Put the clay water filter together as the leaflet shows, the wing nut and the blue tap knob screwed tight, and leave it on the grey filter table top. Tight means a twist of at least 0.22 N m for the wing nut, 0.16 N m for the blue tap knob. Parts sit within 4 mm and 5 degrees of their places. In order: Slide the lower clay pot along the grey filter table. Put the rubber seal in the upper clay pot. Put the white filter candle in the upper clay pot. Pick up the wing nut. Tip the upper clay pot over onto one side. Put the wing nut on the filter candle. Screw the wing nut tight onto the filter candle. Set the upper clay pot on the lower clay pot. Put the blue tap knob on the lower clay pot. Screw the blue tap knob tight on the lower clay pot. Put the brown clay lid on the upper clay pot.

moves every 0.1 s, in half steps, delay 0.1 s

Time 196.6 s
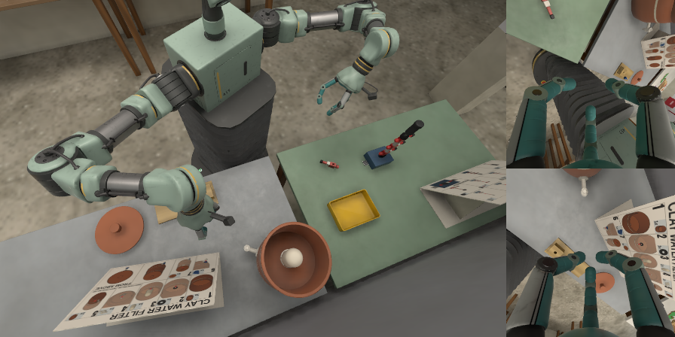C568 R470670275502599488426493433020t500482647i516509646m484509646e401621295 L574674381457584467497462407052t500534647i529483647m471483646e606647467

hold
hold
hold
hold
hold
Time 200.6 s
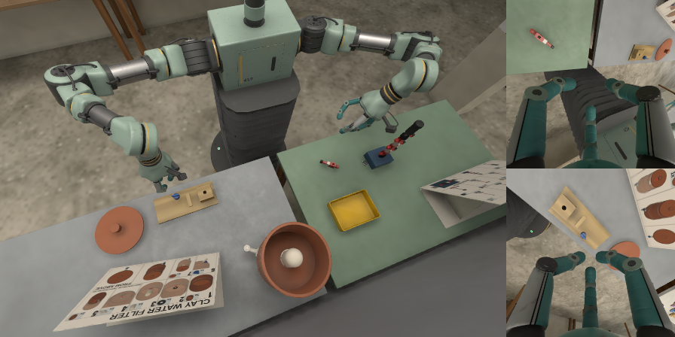C568 R434684310493599492424490436020t500482647i516509646m484509646e381629358 L586669360455589492453469418052t500534647i529483647m471483646e646642421

R474626518511410511500e488554501 L551464529505498481500
R477628516513412510500e495548497 L547468524504498482500
R479628512512416509500e501544492 L543470522504498482500
R481626508513422507500e505540486 L536474520503496485500
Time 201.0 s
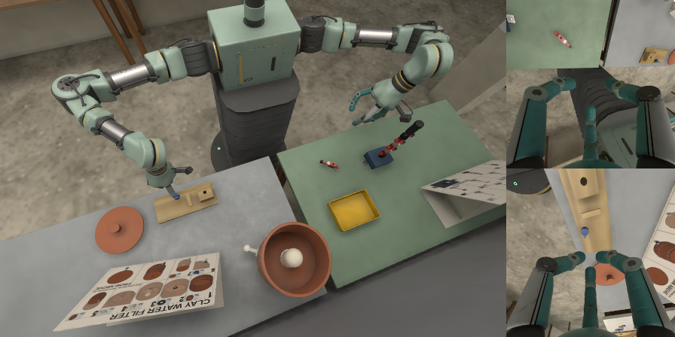C568 R429706313490599495468492406020t500482647i516509646m484509646e379639359 L595663364465593494451476416052t500534647i529483647m471483646e646637424

R481618505511430507500 L528480516503496485500
R485594504509444505500 L520484512503498488500
R490566503505460503500 L513490507503500490500
R494536502503478500500
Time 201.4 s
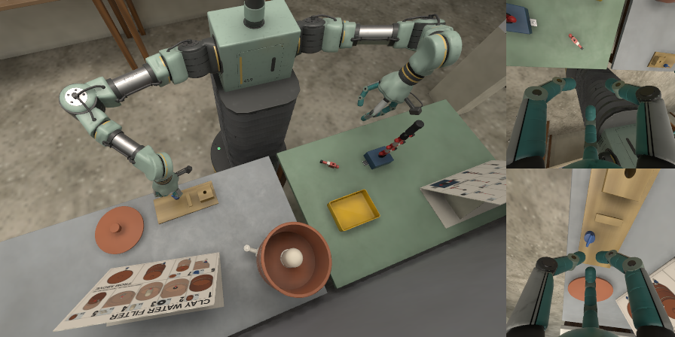C568 R426727314487599497510498401020t500482647i516509646m484509646e380645356 L600660367473596495451482415052t500534647i529483647m471483646e645633426

hold
R500502503500498500500
hold
hold
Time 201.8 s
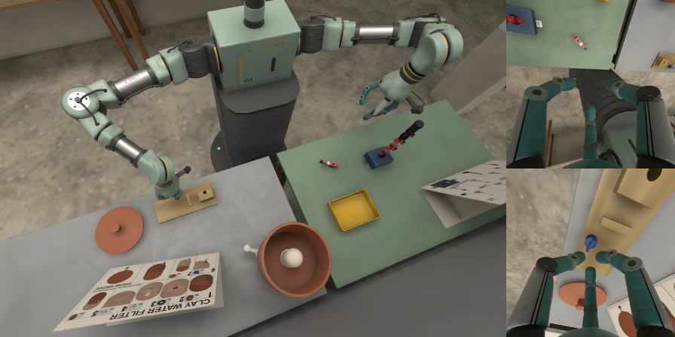C568 R425732314487599497520500402020t500482647i516509646m484509646e380646355 L601659367475597496450484415052t500534647i529483647m471483646e645632426

hold
R507510505500498500500
R511526507
R509538508
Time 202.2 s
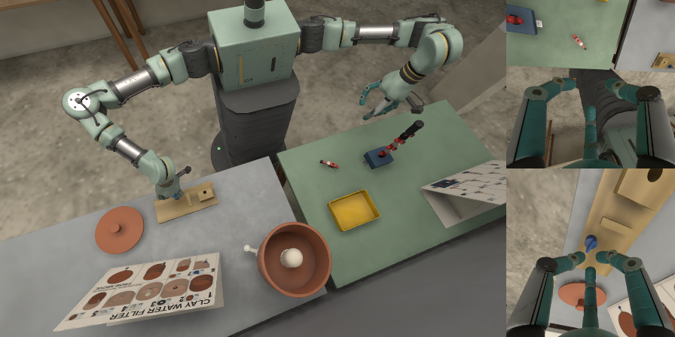C568 R425732314487599497520500402020t500482647i516509646m484509646e381646355 L601659367475597496450484415052t500534647i529483647m471483646e645632426

R504542505500498500500t500504500i497498500m503498500
R497538502t500505500i496498500m504498500
R496530501t500505500m504498500
R497518502t500505500i496498500m504498500
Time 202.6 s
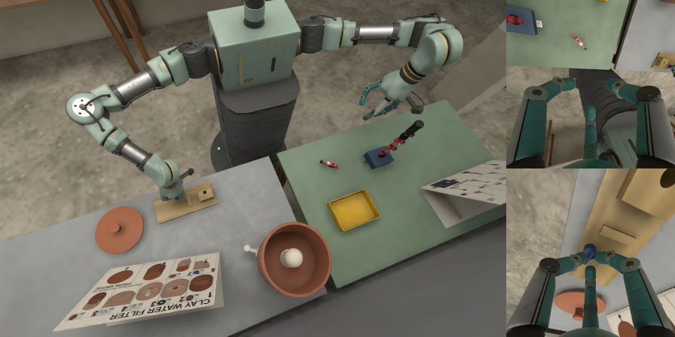C568 R426740315486599497521500402014t500486647i513507646m487507647e382649353 L601659367475597496450484415052t500534647i529483647m471483646e645632426

Rt500505500i496498500m504498500
Rt500500499i501500500m504497500
Rt500499499i501500500m505497500
Rm505496499
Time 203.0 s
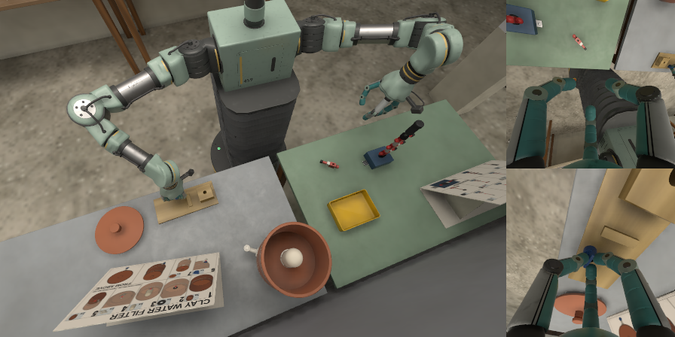C568 R426741315487599497521500402009t500487647i511507647m490507647e383649352 L601659367475597496450484415052t500534647i529483647m471483646e645632426

Rt500502499i499499499m502498498
Rt500506497i494496497m504496496
Rt500510496i490494495m507494495
Rt500510495i490493494m509493494
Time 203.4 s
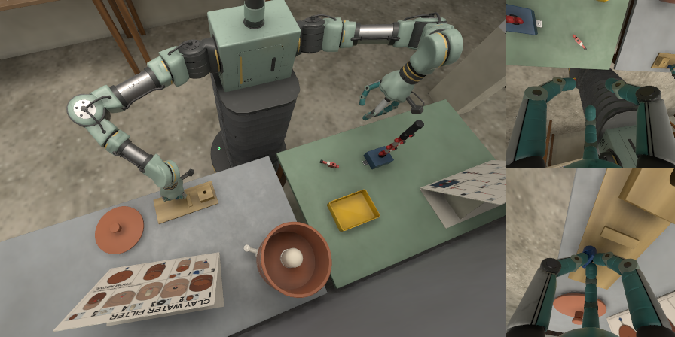C568 R426741315487599497521500402006t500487646i510506646m493505646e383649352 L601659367475597496450484415052t500534647i529483647m471483646e645632426

Rt500510496i493494496
R498492501i495494497
R498482501t500509496
R500466500m507492495
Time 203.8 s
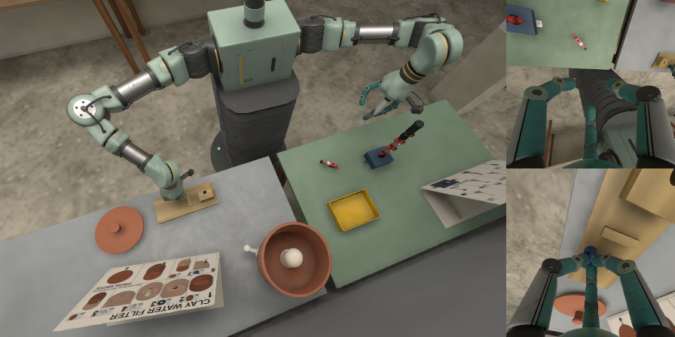C568 R426741315487599497521500402004t500488646i507506645m494506646e383649352 L601659367475597496450484415052t500534647i529483647m471483646e645632426

R501450502
R506434498499512498500
R517424492498532497500
R535418480495556494500i496493496m506491495
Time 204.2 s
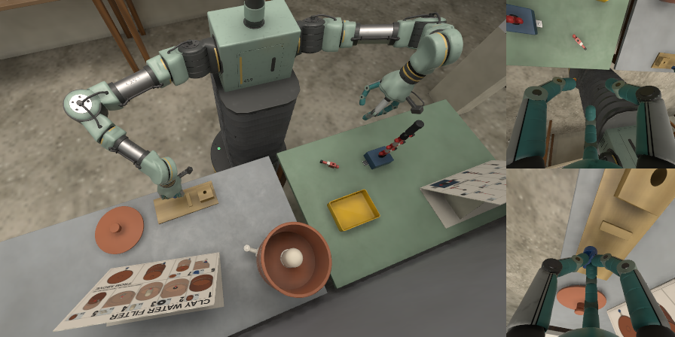C568 R426733315487599497518500402004t500488646i507506645m494505646e381648354 L601659367475597496450484415052t500534647i529483647m471483646e645632426

R554420465494578492500
R570424450493592491500
R581432441495600491500
R586440438495602491500
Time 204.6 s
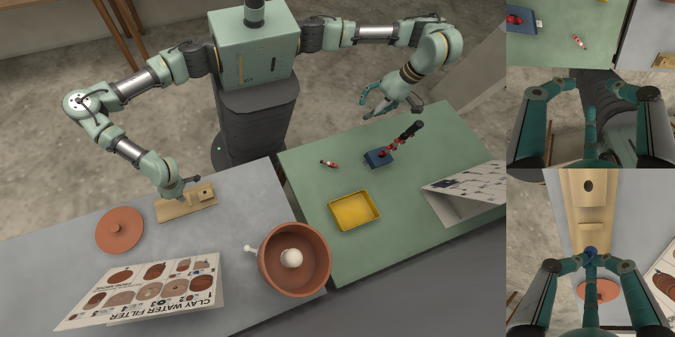C568 R435720308491600498474496404004t500488646i507505645m493505646e384644351 L601659367475597496450484415052t500534647i529483647m471483646e645632426

R589444435497602490500
R591448434497602490500
R591452434498602491500i497493497m505491495
R592456433499602493500
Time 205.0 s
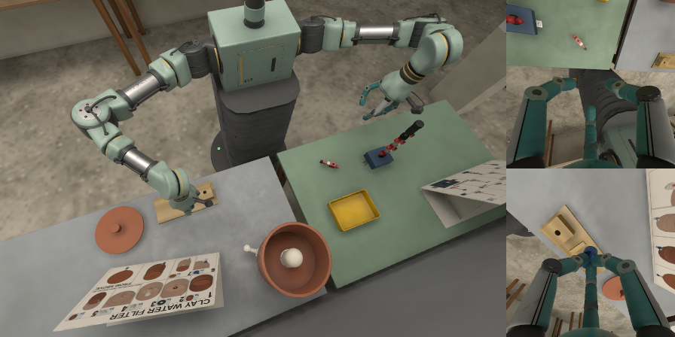C568 R450711297496600501424498435004t500488646i507505645m494505646e396641340 L601659367475597496450484415052t500534647i529483647m471483646e645632426

R592460433502602493500
R591464431502602493500
R589468432502602493500
R589472432503600495500
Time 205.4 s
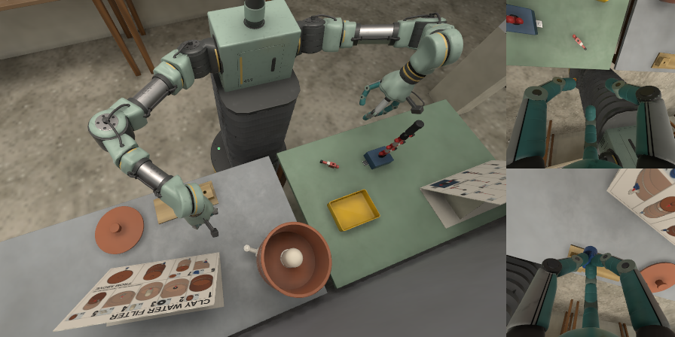C568 R466705285501600503401502489004t500488647i508505645m493505646e410639330 L602659367475597496450484415052t500534647i529483647m471483646e645632426

R589476435506600495500t500510495i498493498m504491496
R587484437508600494500
R584490439509602495500
R576506445509600495500
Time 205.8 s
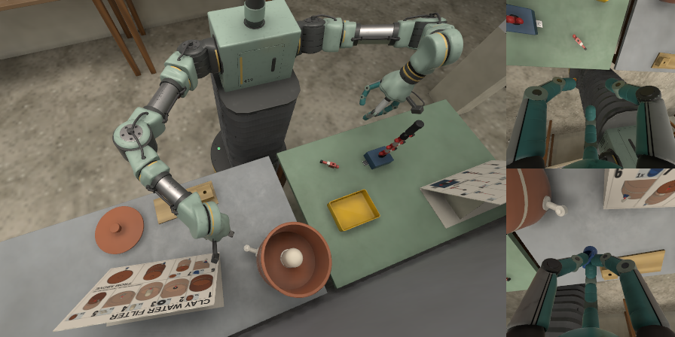C568 R481701274507600505411503546004t500488647i508505645m493504646e427640323 L602659367475597496450484415052t500534647i529483647m471483646e645632426

R568522454510600497500
R558538467509582498500
R554544478506552498500
R549542485502524499500
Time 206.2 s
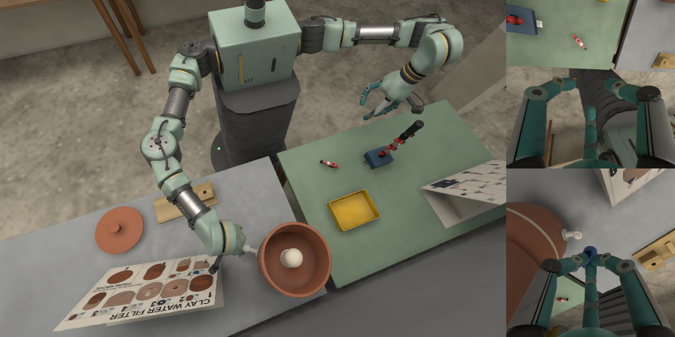C568 R493706266511599507448500585004t500487647i508505645m493504646e443644319 L602659367475597496450484415052t500534647i529483647m471483646e645632426

R543536489
R531526494
R516514498
hold
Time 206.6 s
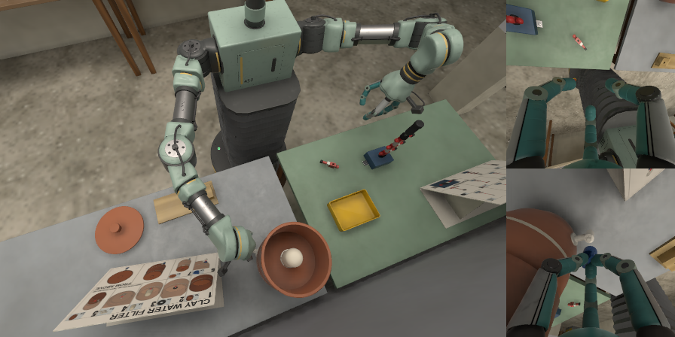C568 R500712263512599506454500589004t500487647i508505645m493504646e452649318 L602659367475597496450483415052t500534647i529483647m471483646e645632426

hold
hold
hold
Rt499511494i499493497m504492496
hold
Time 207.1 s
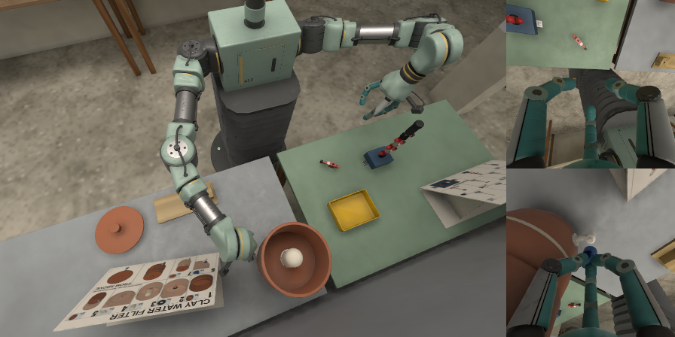C568 R501712263512599506453500588004t500487647i508505645m493504646e454650318 L602659367475597496450483415052t500534647i529483647m471483646e645632426

R495498504
hold
hold
hold
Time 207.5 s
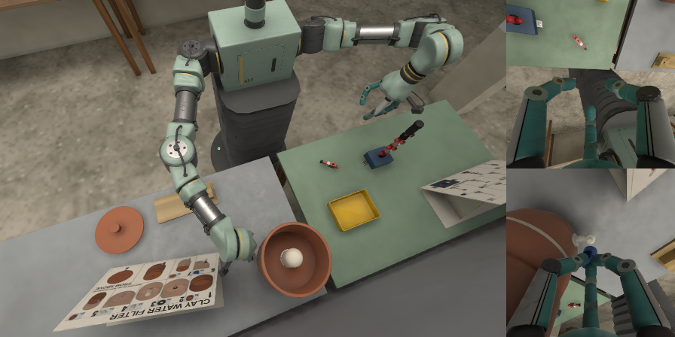C568 R500712263512599506453500588004t500488646i508505645m493505646e453650318 L602659367475597496450483415052t500534647i529483647m471483646e645632426

R498510504496500498500
R501522504490500497500
R501534504488500497500
R500536503488500497500t500509496i492495495m509494494
R498534504
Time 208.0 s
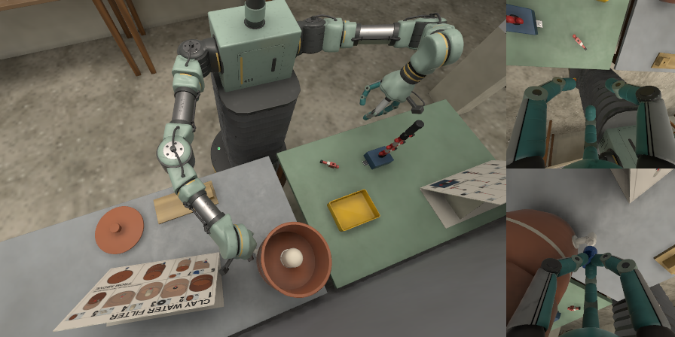C568 R501715263513599502453504588004t500488646i508505645m493505646e450652318 L602659367475597496450483415052t500534647i529483647m471483646e645632426

R498526504
R498518504
hold
hold
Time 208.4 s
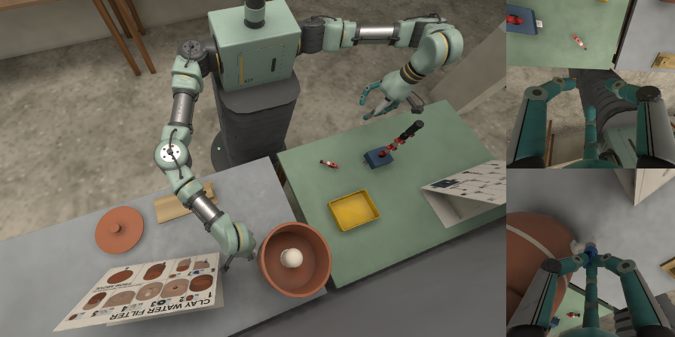C568 R501721263514599499453507588003t500488646i507505645m494505645e448655319 L602659367475597496450483415052t500534647i529483647m471483646e645632426

hold
R497500502
R497504502
R497510502
R498510501
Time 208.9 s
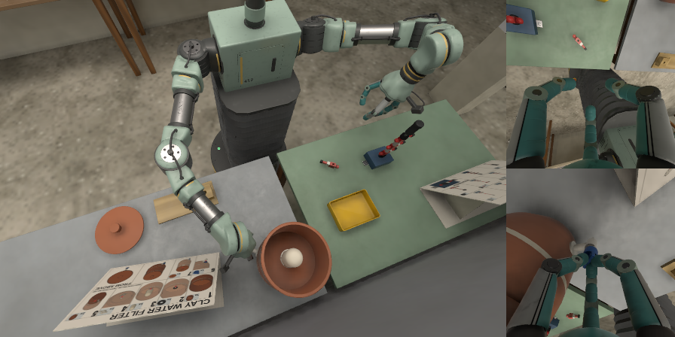C568 R501722263514599499453507588003t500488646i507505645m494505645e448656319 L602659367475597496450483415052t500534647i529483647m471483646e645632426

R498508501
hold
hold
hold
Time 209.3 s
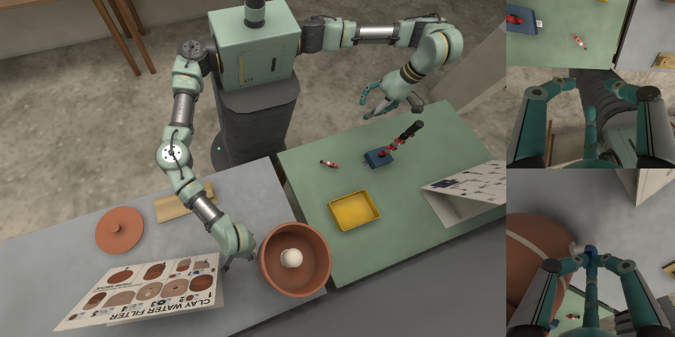C568 R501723263514599499453508588003t500488646i507505645m494505645e448656319 L602659367475597496450483415052t500534647i529483647m471483646e645632426

R498504504500524500500
R499504506500546500500
R499504506500568500500
R501502504500574500500
R501498504500578500500
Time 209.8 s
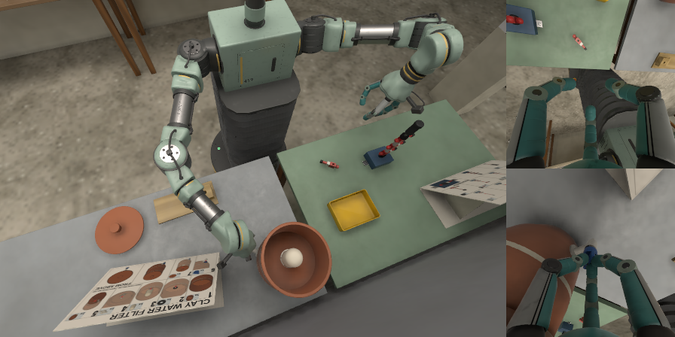C568 R501723263513599496472508596003t500488646i507505645m495505645e447657319 L602659367475597496450483415052t500534647i529483647m471483646e645632426

R499494506500574500500
R498494504500554500500m507493495
hold
hold
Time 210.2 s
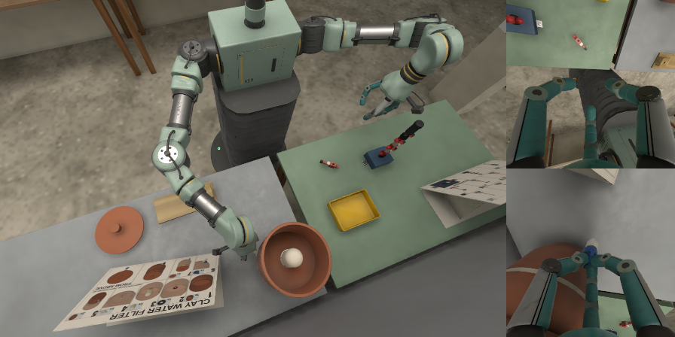C568 R502723263510599491513508599003t500488647i507505644m495506645e445658319 L602659367475597496450484415052t500534647i529483647m471483646e645632426

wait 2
Rt500505498i497498498m504496498
Rt500501500i499500500m501500500
Rt500498500i501501500m499501500
Rt500497500i502501500m497501500
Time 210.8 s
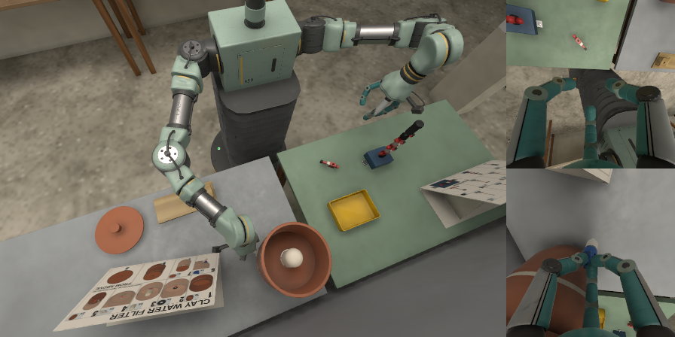C568 R502723263510599491518508598004t500487647i507505645m495506646e445657319 L602659367475597496450483415052t500534647i529483647m471483646e645632426

Rt500496499i504502499m497501499
Rt500493500i508504501m490504500
Rt500489500i512506502m485506501
R500496503i511506502
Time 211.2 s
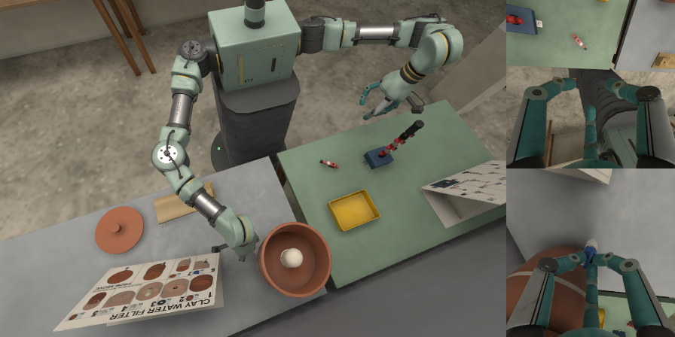C568 R501723263510599491518508598013t500482647i511507644m491508645e445657319 L602659367475597496450483415052t500534647i529483647m471483646e645632426

Ri508504501
hold
hold
Rm499500500
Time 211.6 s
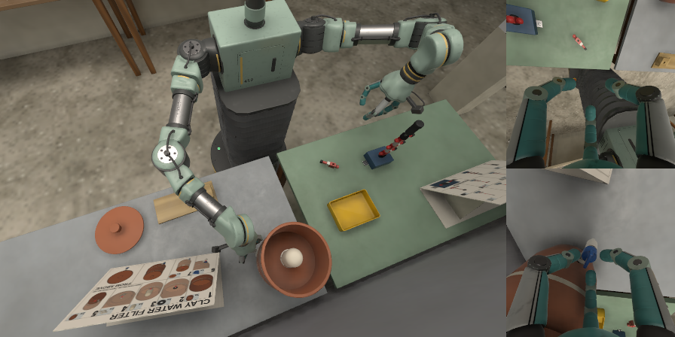C568 R501723264510599491517508598036t500473647i522513646m478513646e445657319 L602659367475597496450484415052t500534647i529483647m471483646e645632426

R497496502
R497492502
R494492502499500493500
R488496501498498478500
R482502499497498464500
R477500500498496456500
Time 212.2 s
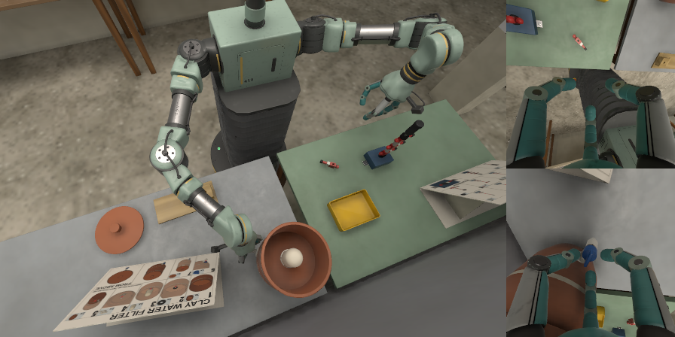C568 R501722263513599490517507598037t500473647i522513646m477513647e443658319 L602659367475597496450483415052t500534647i529483647m471483646e645632426

R479498499490474465500
R486496501478436482500
R494496502462402500500
R498496501455382510500
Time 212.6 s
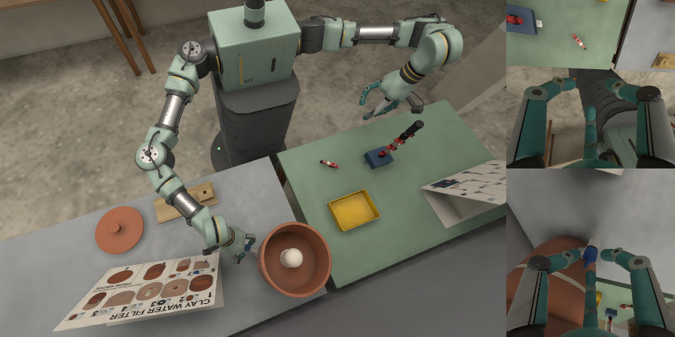C568 R499722263534593489505509599037t500473647i522513646m477513647e431663322 L601659367475597496450484415052t500534647i529483647m471483646e645632426

R500496503453376514500
R500496503451376515500
R500498503450376514500
R497498502450376514500
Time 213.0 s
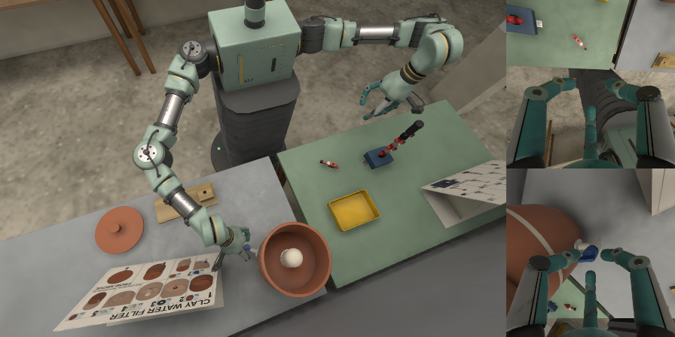C568 R499722263536593489441531574037t500473647i522513646m477513647e430662322 L602659367475597496450483415052t500534647i529483647m471483646e645632426

R501506502460396511500
R509524498475434507500
R514534499
R512532499
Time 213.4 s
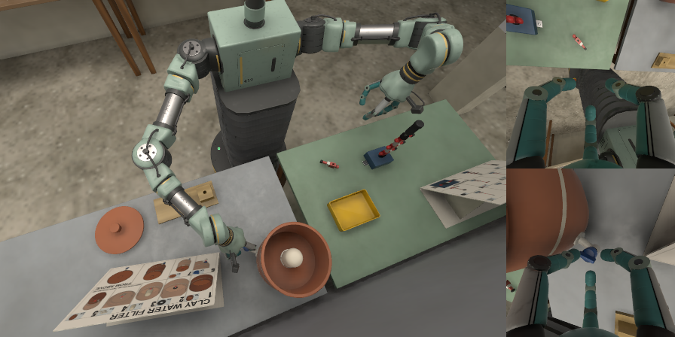C568 R499723263536593489409538517037t500473647i522513646m477513647e431661322 L601659367475597496450484415052t500534647i529483647m471483646e645632426

R506528501i497498500m503498500
R502516499i496498500m504498500
Rm504498500
Ri496498500m504498500
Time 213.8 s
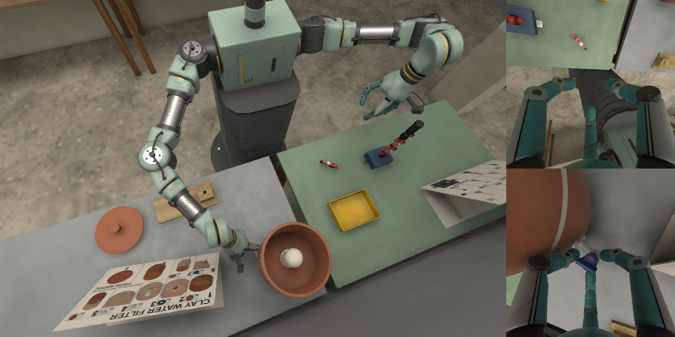C568 R501728262536593489408537514034t500473647i521512646m479512647e433664322 L602659367475597496450484415052t500534647i529483647m471483646e645632426

Ri496498500m504498500
Ri496498500m504498500
Ri496498500m504497500
Ri496497500m502499500
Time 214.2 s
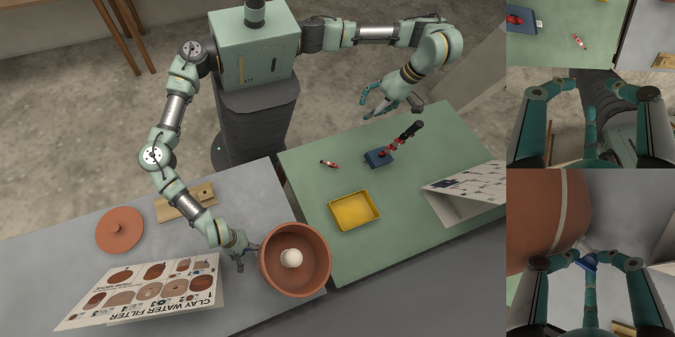C568 R501728262536593489408537514028t500473647i516510647m483510647e433664322 L602659367475597496450483415052t500534647i529483647m471483646e645632426

Rt500503499i497498499m503498499
Rt500507498i494496497m507496496
Rt500509497i491495495m510494495
Rt500507498i493496496m508496496
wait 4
R498496501516544495500
R498496501535588490500
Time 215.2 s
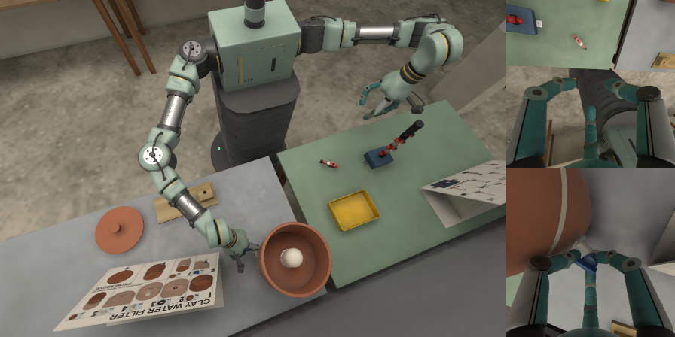C568 R501728262536593489408537514025t500475647i515508646m484509647e433664322 L602659367475597496450484415052t500534647i529483647m471483646e645632426

R498496504549626485500
R497496502553636484500i493498497m507495496
R500496503553638484500i491499496m508492495
R500496503553638484500t500502499i491501497
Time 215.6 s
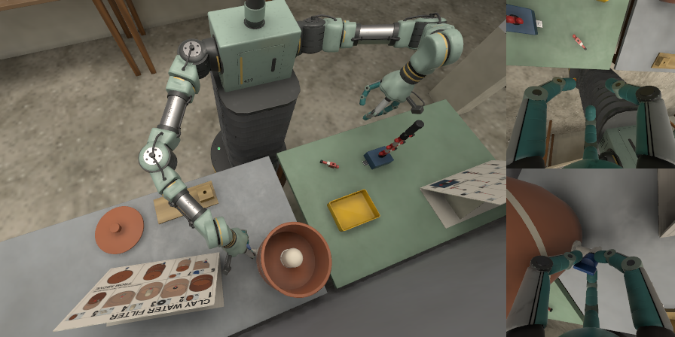C568 R501728262536593489436533570022t500478646i515506646m485511647e433665322 L602659367475597496450484415052t500534647i529483647m471483646e645632426

R501496502553638484500m507490495
R501494502553638484500t500502499i492500498m507488495
R502494499553638484500t500503499i492500497
R500492497553638484500i491500497m507486494
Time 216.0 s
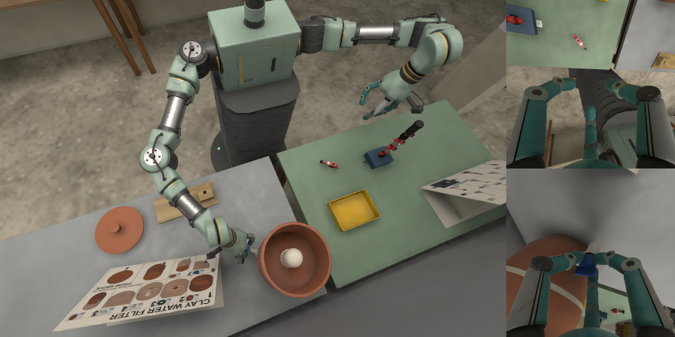C568 R501729263536593489510507599020t500479645i512507645m486513647e433667322 L601659367475597496450483415052t500534647i529483647m471483646e645632426

R500492497553638484500i491501497
R499494498553638484500
R496496498553638484500m508486493
R496496498553640484500
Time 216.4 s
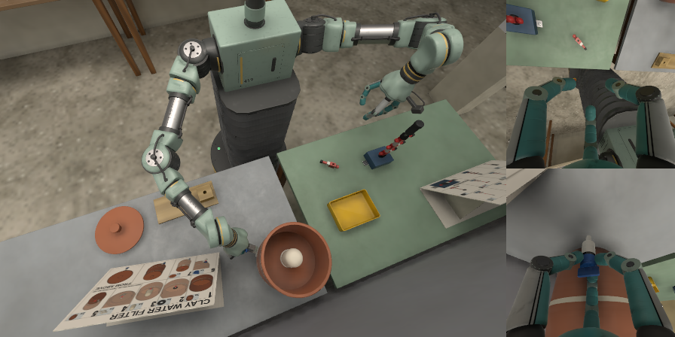C568 R501729263536593490577477560021t500479645i512509645m485512647e434669322 L602659367475597496450483415052t500534647i529483647m471483646e645632426

R493496498553640484500
R493498501553640484500
R493498501553638484500
R491496502550632483500
